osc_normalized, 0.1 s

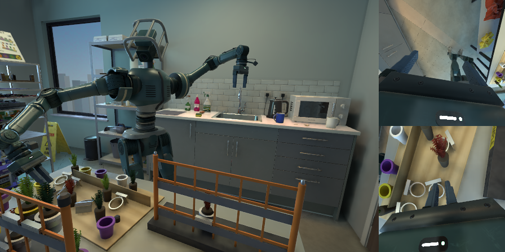R 191 -585 101, 40 43 -81, 71 -70 -2, 17. L 419 405 485, 0 0 -100, 0 -100 0, 110. Base. Camera 1038 -670 482, -68 70 -22, 71 70 3

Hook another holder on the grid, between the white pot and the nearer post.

[-0.010, -0.007, -0.036, 0.004, -0.012, 0.012, 0.70, 0.000, 0.000, 0.000, 0.000, 0.000, 0.000, -1.00, 0.000, 0.000, 0.000]
